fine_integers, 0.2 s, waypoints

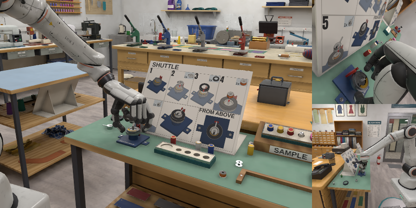R 532 -197 45, -11 -11 -99, 15 -98 10, 39, tips 21 25 167, 22 108 168, 9 62 105, -14 57 94, -30 56 84. Camera -317 -595 447, 89 33 -31, 35 -94 2
53199,-19698,4466,30219,2226,-1735,3882,2063,2478,16682,2178,10787,16802,861,6193,10532,-1368,5687,9355,-3027,5599,8377

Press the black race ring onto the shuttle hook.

53195,-19717,4537,30227,2225,-1727,3815,2094,2561,16653,2183,10781,16809,841,6210,10485,-1373,5695,9299,-2988,5556,8395
